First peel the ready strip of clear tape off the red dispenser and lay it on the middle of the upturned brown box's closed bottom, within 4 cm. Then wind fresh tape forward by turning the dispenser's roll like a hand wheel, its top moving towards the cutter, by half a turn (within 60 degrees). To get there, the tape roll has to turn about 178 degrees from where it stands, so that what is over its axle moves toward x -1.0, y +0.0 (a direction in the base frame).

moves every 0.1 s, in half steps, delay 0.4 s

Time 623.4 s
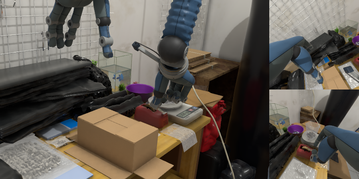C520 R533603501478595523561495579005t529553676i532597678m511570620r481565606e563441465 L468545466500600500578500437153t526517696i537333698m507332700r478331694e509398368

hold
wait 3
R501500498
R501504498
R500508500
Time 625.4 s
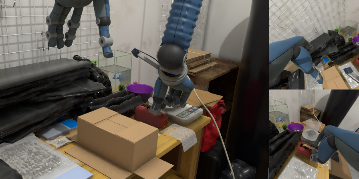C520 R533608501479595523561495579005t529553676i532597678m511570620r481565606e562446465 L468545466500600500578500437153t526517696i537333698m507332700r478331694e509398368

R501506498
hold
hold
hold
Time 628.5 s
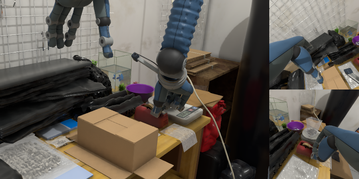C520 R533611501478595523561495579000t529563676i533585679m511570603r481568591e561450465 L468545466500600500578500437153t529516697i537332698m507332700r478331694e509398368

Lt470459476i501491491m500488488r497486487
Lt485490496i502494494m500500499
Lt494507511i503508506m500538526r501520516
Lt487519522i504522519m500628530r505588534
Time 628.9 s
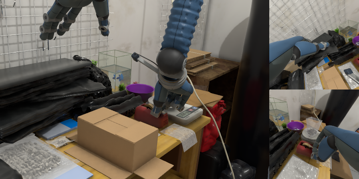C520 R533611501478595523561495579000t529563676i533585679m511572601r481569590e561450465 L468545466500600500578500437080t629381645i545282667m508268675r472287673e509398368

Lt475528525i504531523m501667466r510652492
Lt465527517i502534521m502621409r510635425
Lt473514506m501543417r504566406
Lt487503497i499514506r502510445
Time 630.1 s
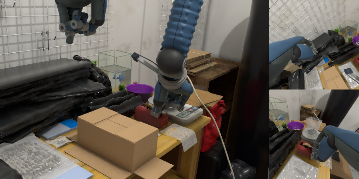C520 R533611501478595523561495579000t529563676i533585679m511572601r481569590e561450465 L468545466500600500577500437000t557376651i550324693m509435603r482440595e509398368

R501468498 L497532424514538500500e380562379
R504460498 L497536420514542500500e385572373
R504448501498498499500 L497536420516544498500e388586360
R503438499499494497500 L497538420517544499500e391604348
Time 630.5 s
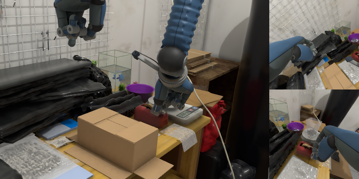C520 R533609501478595523561495579000t530563676i533585679m511572601r481569590e562448465 L468548458498600505568505427000t556376651i550324693m509435603r482440595e498399357

R501428498500484493500 L494538422517544499500e399620339
R496424495500472488500 L492540424517546499500e411636332
R488424485501462484500 L490540424518546502500e426648328
R476432470500456481500 L490540427519546500500e442660329
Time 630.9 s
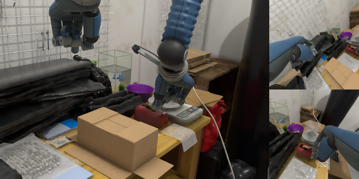C520 R533604500478595523561495579000t530563676i533585679m511572601r481569590e563443465 L467553447499599513549512414000t556376651i550324693m509435603r482440595e479408336

R467444455500454481500e509464489 L488540430519546500500
R459456445502452482500e504480493 L487540432519546500500
R455470440502452482500e499490490 L488542435518546502500e489676366
R452482438502452482500e498502496 L487542439519546503500e500666393
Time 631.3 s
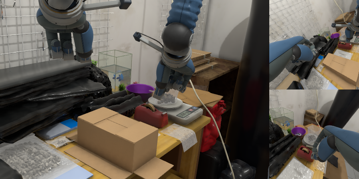C520 R533593500480596520550492586000t529563676i534585679m511572601r481569590e565431463 L467559436502598522526521406000t556376651i550324693m509435603r482440595e465426310

R450488434502452482500e496512502 L490544446521546501500e506648425
R448492433502452482500e492512497 L493548455522546503500e505636456
R448496433501452484500e492514497 L498556470522546503500
R448498433499452483500e496520507 L501564484521546501500
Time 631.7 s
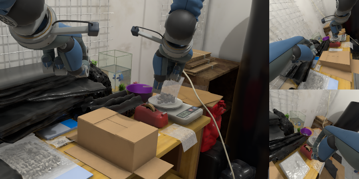C520 R527585492486598516524487596000t529563676i534584679m511572601r481569590e567424460 L466566426508595529500529404000t556376651i550324693m509435603r482440595e460450286

R449498431499452483500e495518504 L508574498518540502500
R450498434499452483500e493518500 L520580513512528500500
R451498432499452483500e495522508 L527580520507516500500
R449498431498452484500e496520509 L530570524
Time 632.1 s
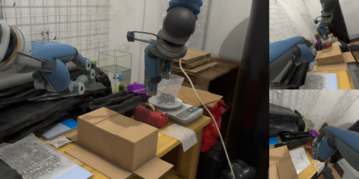C520 R518583481493599515496485599000t528563676i534584679m511572601r481569590e566425459 L464574418515592536474539412000t556376651i550324693m509435603r482440595e461470276

R449498431500452486500e493518500 L523552520
R449498431500452486500e491514492
R449500431500452486500e492526505 L508510505
R449502431498452484500e493530510
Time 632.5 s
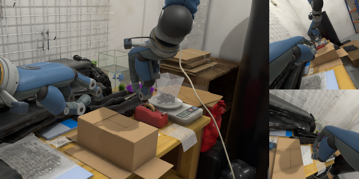C520 R510584470500599514469486594000t528563676i534584679m511572601r481569590e565426459 L466586419522589540457545422000t556376651i550324693m509435603r482440595e461485283

R454510442500458486500e490534505
R466520454499470490500e488540507
R479522470498482496500e491544513
R491516485e496536517
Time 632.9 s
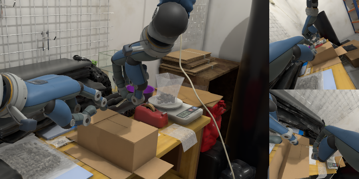C520 R502584459506599516444490582000t528563676i534584679m511572601r481569590e564428458 L469593421523589540457546422000t556376651i550324693m509435603r482440595e461490287

R499508494e498524513
Re499516509
hold
hold
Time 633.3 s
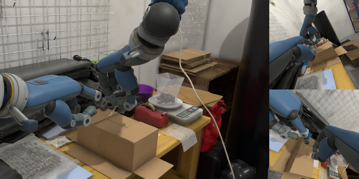C520 R496586451511598518429495570000t528563676i534584679m511572601r481569590e562432458 L469593421522589540457546422000t556376651i550324693m509435603r482440595e461490286

R503498499500500500500
hold
L504494501
L506492502
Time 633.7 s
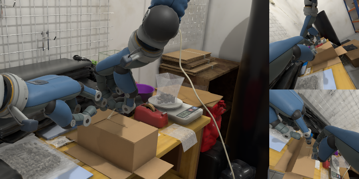C520 R495588450510598517428496569000t528563676i534584679m511572601r481569590e563434460 L469593421522589540457546422000t556376651i550324693m509435603r482440595e461490286

hold
hold
hold
R508510505 L508504505
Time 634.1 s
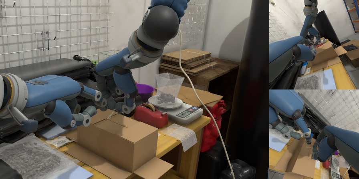C520 R495588450510598517428496569000t528563676i534584679m511572601r481569590e563434460 L469593421522589540457546422000t556376651i550324693m509435603r482440595e461490286

R511524509 L515512510
R516534513 L522520517
R514534511 L527524520
R512526510 L526526522
R512522508 L527528520
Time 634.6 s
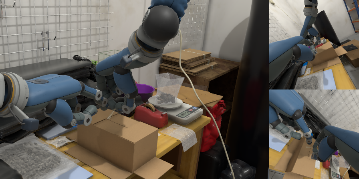C520 R495588450510598517428496569000t528563676i534584679m511572601r481569590e563435460 L469593422522589540457546422000t556376651i550324693m509435603r482440595e461489286

R510518507 L522532517
R508514505 L517536514
L512534510
L510532507
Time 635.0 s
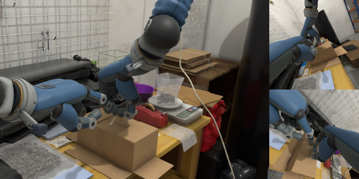C520 R497594452510598517428496569000t528563676i534584679m511572601r481569590e562439461 L473597425523589540457546422000t556376651i550324693m509435603r482440595e461492289

L508526503
Ri501493496 L504520501
R503498499t502502498i500498497m500500503r500498504
Rt502495499i499507499m500498511r501496510 L504504501
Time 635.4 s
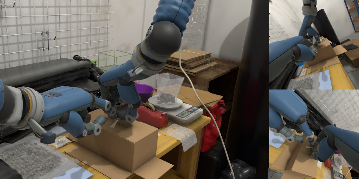C520 R498597453510598517428496569000t528563676i534584679m511572601r481569590e561441461 L476603427523589540457546422000t556376651i550324693m509435603r482440595e462496293

Rt502489500i499513500m499500511r500498509
Rt501489501i498513501m499499513r500497511
Rt500493501r500499508
Rm500499505
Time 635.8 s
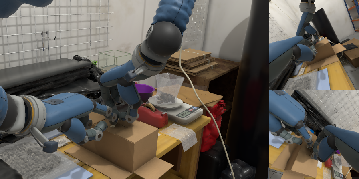C520 R498597453510598517428496569000t528563676i534585678m511572602r481569591e561441461 L476607427523589540457546422000t556376651i550324693m509435603r482440595e463500294

Ri500500499m500500502
R504496501i500499500
R512494508499500502500t500501500
R522490517498500503500
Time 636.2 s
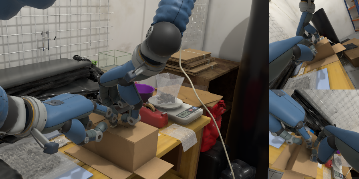C520 R498597453510598517428496569006t529552676i532599679m511570617r482564605e561441461 L476607428522589540457546422000t556376651i550324693m509435603r482440595e463500294

R536486528496500507500
R550478537493500507500
R563464550489500510500
R576450559488500511500e574454596
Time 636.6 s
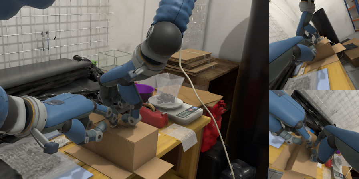C520 R498597453510598517428496569006t529552676i532599679m511570619r482565606e561441461 L476607428522589540457546422000t556376651i550324693m509435603r482440595e463500294

R586438563486500515500
R589434561484500514500
R578442548486500510500
R563456536488500507500
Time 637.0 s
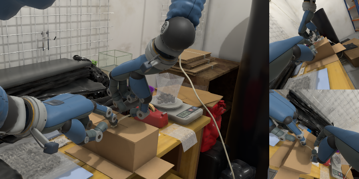C520 R505593459505599513428494569006t529552676i532599679m511570619r482565606e566437468 L476607428522589540457546422000t556376651i550324693m509435603r482440595e463500294

R539474521
hold
R507494504
hold
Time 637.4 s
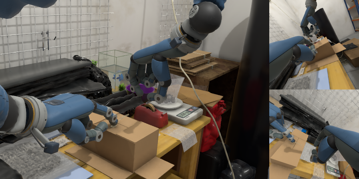C520 R518583468496600506428493569006t529552676i532599679m511570619r482565606e582428485 L476607428522589540457546422000t556376651i550324693m509435603r482440595e463500294

hold
hold
hold
R504498501
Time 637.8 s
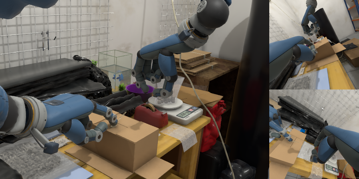C520 R521581469496600503428494569006t529552676i532599679m511570619r482565606e588425490 L476607427522589540457546422000t556376651i550324693m509435603r482440595e463500294

R506498502
hold
hold
hold
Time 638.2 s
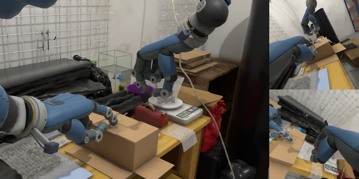C520 R521581470496600504428495569006t529552676i532599679m511570619r482565606e588425490 L476607428522589540457546422000t556376651i550324693m509435603r482440595e463500294

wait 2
Rt512506502i499509503m500500506r500500501
Rt549528499i498549512m498510540r500499520
Rt571554483i503595500m496570578r496528567
Rt560575461i508600480m496653547r490605578
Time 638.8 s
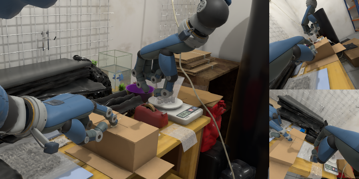C520 R521581470496600504428495569006t529552676i532599679m511570619r482565606e588425490 L476607428522589540457546422000t556376651i550324693m509435603r482440595e463500294

Rt520579447i514572466m499655496r489652530
Rt492558457i513533476m503594463r493623482
Rt490528476i508510491m502519485r498556471
Rt492508495i504496504m501493506r500516486
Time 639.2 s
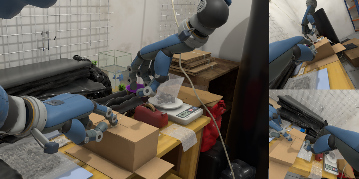C520 R521582470496600504428494569026t595592669i532676688m505612691r479577660e588425490 L476607428522589540457546422000t556376651i550324693m509435603r482440595e463500294

Rt494490514i503481517m501435533r501478515
R502498501t483478526i504472523m501357507r506393527
Rt470470527i503467523m502346434r511343474
Rt466477517i501469518m501407408r510379416
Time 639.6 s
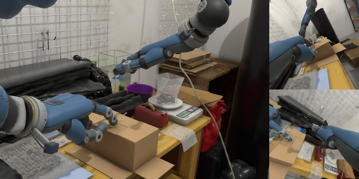C520 R521581470496600504428494569043t601661618i546725658m507736671r470723664e588425490 L476607428522589540457546422000t556376651i550324693m509435603r482440595e463500294

Rt477485507r505452412
Rt488494501r501496457
Rt497495502m500501491r500501487
R504498501t499497501m500501493
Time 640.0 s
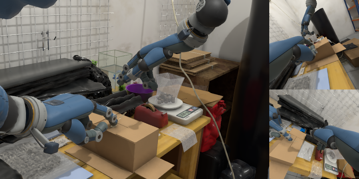C520 R521582470497600503428496569000t574635648i551690686m509569645r479579663e588424490 L476607428522589540457546422000t556376651i550324693m509435603r482440595e463500294

R518504516504498505500t500498500 L503482499
R536510536508496510500 L503466502
R555518555512494515500 L519452519
R566522564512492518500e545556563 L539448539
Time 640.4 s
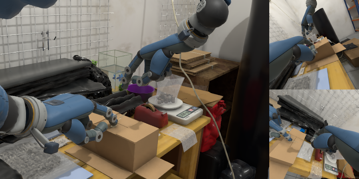C520 R521581470496600504428495569000t556625652i550676693m509564606r482560596e588425490 L476607428522589540457546422000t556376651i550324693m509435603r482440595e463500294

R568524568514492519500e548560565 L550470552
R567526570515492517500e549562560 L548496550
R565528569515494517500 L534522536
R563530567515494517500 L519534519
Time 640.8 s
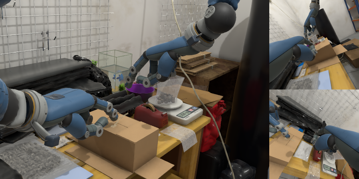C520 R526583475491599508427488567000t556624652i550676693m509564603r482560595e590427493 L477603429522589540457546422000t556376651i550324693m509435603r482440595e462497293

R560538565515494517500 L507534507
R557548563515494517500 L503528499
R549562553513494513500 L501516498
R538572541508496510500
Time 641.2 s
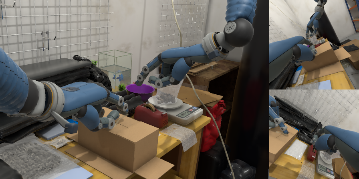C520 R535587487481597515425475562000t556624652i550676693m509564603r482560595e599436503 L484602436522589539457545422000t556376651i550324693m509435603r482440595e462497298

R524570525506498506500 L503486499
R514562511 L501464498
R507540504 L497430493
R503520499 L488404485
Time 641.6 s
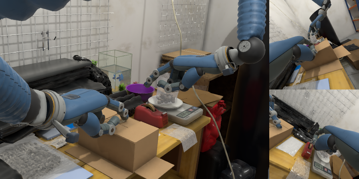C520 R543595497471593521426464556000t556624652i550676693m509564603r482560595e605448510 L484607437522589540457546422000t556376651i550324693m509435603r482440595e463501300

L471390467
L453388448
L434398429
L422406418
